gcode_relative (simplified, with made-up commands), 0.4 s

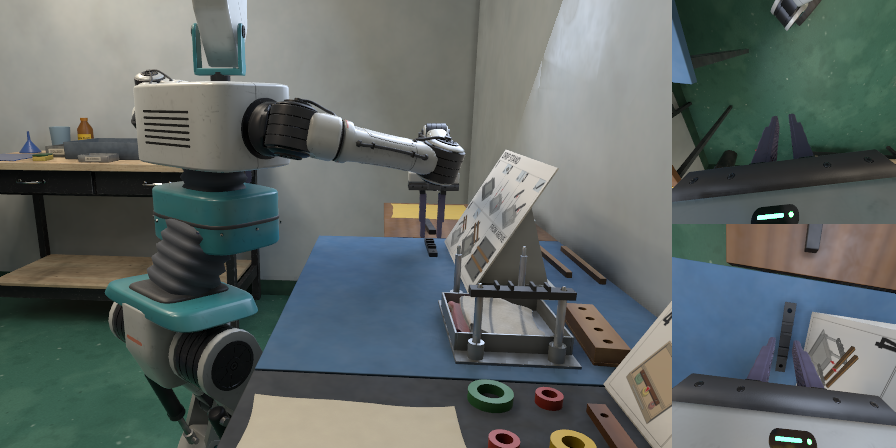R 558 -237 846, -1 0 -100, 60 -80 0, 32. L 332 276 930, 15 20 -97, -79 62 0, 19. Base. Camera -613 -938 1180, 73 65 -23, 67 -75 0

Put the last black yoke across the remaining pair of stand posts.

T1 G91 G1 X1.1 Y-0.7 Z-16.3
